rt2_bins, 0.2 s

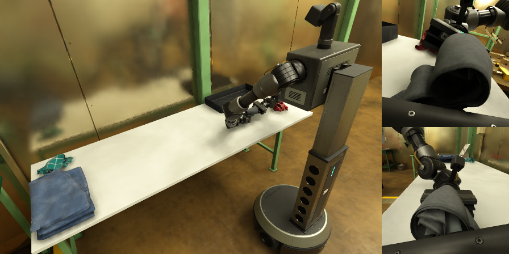R 474 23 109, 4 100 -5, 97 -3 24, 4. L 481 -11 71, -3 -100 -5, -100 3 1, 0. Base. Camera -567 1183 964, 72 -43 -54, -55 -83 -7

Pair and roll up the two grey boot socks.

0 128 128 128 128 128 128 255 137 128 130 128 128 128 255 128 128 128
